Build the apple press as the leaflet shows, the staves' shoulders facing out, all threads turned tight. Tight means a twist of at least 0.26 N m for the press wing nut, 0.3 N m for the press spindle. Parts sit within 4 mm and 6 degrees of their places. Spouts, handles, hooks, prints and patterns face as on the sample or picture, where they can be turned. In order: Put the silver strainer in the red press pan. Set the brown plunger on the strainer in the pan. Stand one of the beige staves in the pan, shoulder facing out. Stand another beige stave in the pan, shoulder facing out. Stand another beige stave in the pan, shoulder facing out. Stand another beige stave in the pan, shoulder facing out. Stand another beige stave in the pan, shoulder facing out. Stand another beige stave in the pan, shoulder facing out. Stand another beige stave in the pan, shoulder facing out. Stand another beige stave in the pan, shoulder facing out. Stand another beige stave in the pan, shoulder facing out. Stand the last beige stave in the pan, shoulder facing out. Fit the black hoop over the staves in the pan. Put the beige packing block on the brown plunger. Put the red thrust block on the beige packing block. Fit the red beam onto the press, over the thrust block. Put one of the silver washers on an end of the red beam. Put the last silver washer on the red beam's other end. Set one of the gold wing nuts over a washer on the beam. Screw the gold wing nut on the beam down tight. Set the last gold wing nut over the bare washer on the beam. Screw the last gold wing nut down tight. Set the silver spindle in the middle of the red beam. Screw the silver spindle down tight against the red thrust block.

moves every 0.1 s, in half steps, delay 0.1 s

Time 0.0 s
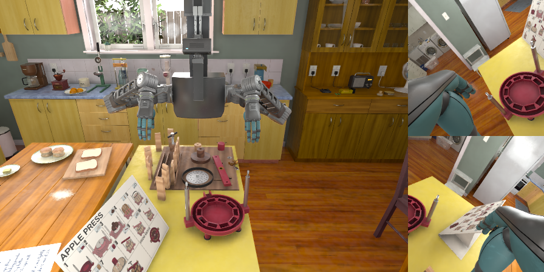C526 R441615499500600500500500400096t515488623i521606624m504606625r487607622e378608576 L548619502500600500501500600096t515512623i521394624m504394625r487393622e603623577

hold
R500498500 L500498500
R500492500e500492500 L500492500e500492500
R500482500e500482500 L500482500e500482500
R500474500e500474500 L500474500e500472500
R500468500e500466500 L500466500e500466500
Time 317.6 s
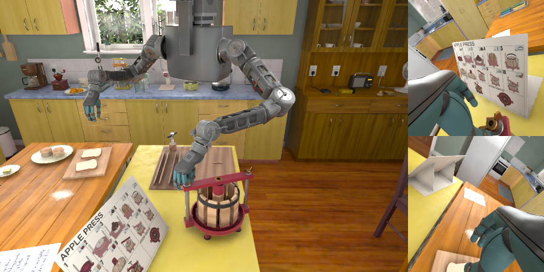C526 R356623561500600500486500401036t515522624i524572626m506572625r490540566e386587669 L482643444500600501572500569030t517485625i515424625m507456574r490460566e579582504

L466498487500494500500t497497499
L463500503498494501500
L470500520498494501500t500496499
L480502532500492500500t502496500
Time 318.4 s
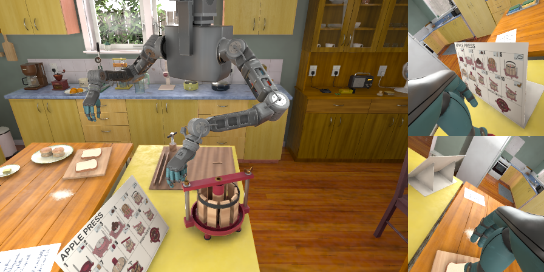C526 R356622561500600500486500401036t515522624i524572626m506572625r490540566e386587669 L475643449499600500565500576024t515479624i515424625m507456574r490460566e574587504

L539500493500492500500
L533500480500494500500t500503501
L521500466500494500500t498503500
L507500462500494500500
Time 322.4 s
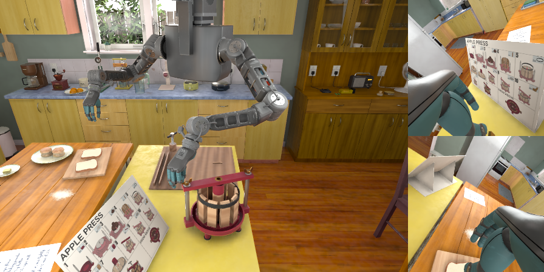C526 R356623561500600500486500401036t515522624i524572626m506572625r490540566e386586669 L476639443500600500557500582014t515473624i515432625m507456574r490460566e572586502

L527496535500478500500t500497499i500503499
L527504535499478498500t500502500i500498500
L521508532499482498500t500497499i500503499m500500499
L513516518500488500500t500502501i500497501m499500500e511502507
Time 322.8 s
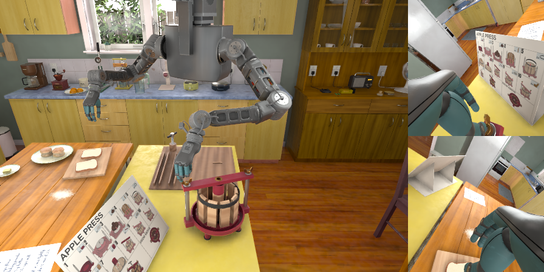C526 R356623561500600500486500401036t515522624i524572626m506572625r490540566e386586669 L481638450500600500544500590012t515472624i516434625m507456574r490460566e577587506

L506524508t500498500i500502500
L501524502t500494499i500506499m500500497r500500498
L498520501500504500500t500501500i499500500m500501500r500500501
L499510498500528500500m500500501r500500501
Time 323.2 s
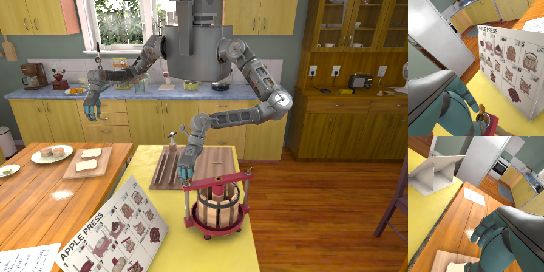C526 R356622561500600500486500401036t515522624i524572626m506572625r490540566e386587669 L483643451500600500540500592006t515468623i515437625m506456572r490460565e578588507

L500502500502556499500i500496501
L502500499502568499500m500500501
L500500500500570500500
L500500500501570502500
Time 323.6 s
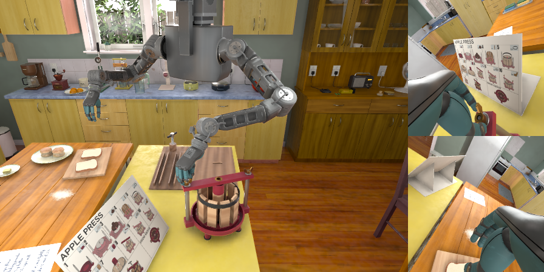C526 R356623560500600500486500401036t515522624i524572626m506572625r490540566e386587669 L482644451501600500573499569012t515472624i515433626m506456574r490460566e582583505

L502500499501570502500
L500500500500568500500
L500500500500570500500
L500498500502570499500t498500501
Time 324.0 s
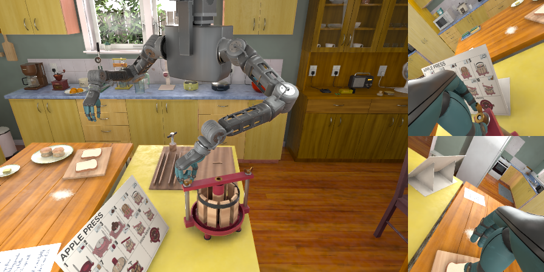C526 R356623561500600500486500401036t515522624i524572626m506572625r490540566e386587669 L483644451501600499597500524013t516473624i515433626m506457575r490460566e582577502

L498498501500570500500
L498500501500572500500i500502499
L498500501500572500500t497499500i500502500
L497500500502570499500t496499500
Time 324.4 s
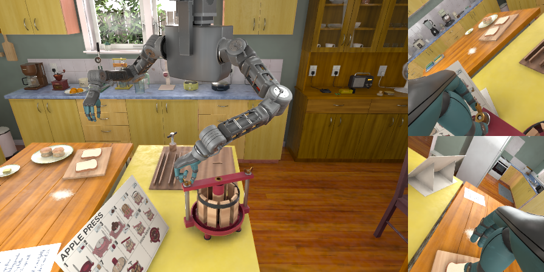C526 R356623560500600500486500401036t515522624i524572626m506572625r490540566e386587669 L483644451500600500596500473013t517473625i515433625m506457575r490460566e574579498

L497500500502570499500t495499499i500503500
L498500501500572500500t494499499
L498500501500572500500
L498500501499572498500t492498499i501503499e430484476
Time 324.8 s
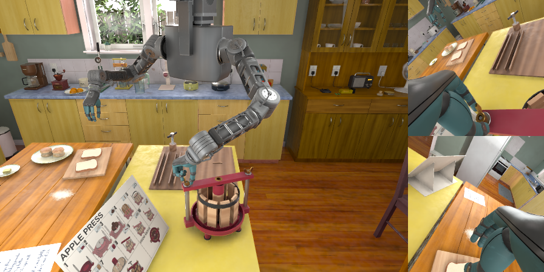C526 R356623560500600500486500401036t515522624i524572626m506572625r490540566e386587669 L482644451500600500570500429014t519474625i514433626m506457574r490460566e561580493

L498500501499566498500t490498499
L500500500502542499500t489497498i501504498
L500498500502518499500t488497498i501504499
Lt487497498
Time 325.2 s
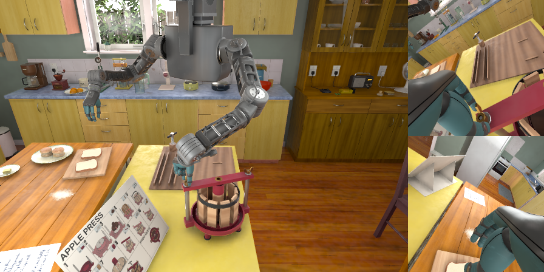C526 R356623561500600500486500401036t515522624i524572626m506572625r490540566e386587669 L482644451500600501540501408014t521474624i515433625m506457574r490460566e548577489

L501498502499498498500t492496499i501505499
L500500500499478498500t495492498i502508498m500500497r500500498
L500500500500458500500t495488497i502512497r500500497
L500498500498448501500t496488497m500500497r500500497
